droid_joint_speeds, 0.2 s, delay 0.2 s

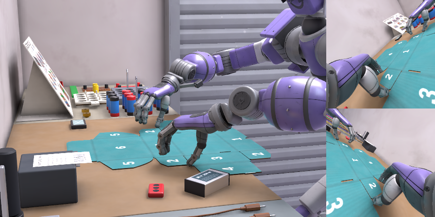R joints 81 67 -56 117 55 -34 21, 559 -178 847, 32 21 -93, 77 52 38, 50, tips 15 14 125, 21 79 126, 4 79 125, -12 80 122. L joints 99 68 -77 115 56 -28 24, 564 170 847, 31 -22 -93, -75 54 -38, 50, tips 16 -14 124, 21 -79 125, 4 -79 125, -12 -80 122. Torso joints 311. Base. Camera 851 1239 1197, -22 -95 -21, -97 23 -1

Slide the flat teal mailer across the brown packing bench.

[0.02, 0.05, 0.02, 0.04, 0.05, -0.01, -0.01, 0.43, 0.000, 0.000, 0.000, 0.000, 0.000, 0.000, 0.000, 0.000, 0.000, 0.000, 0.000, 0.000, 0.03, 0.05, 0.01, 0.05, 0.06, -0.02, -0.02, 0.42, 0.000, 0.000, 0.000, 0.000, 0.000, 0.000, 0.000, 0.000, 0.000, 0.000, 0.000, 0.000, 0.000, 0.000, 0.000, 0.00]
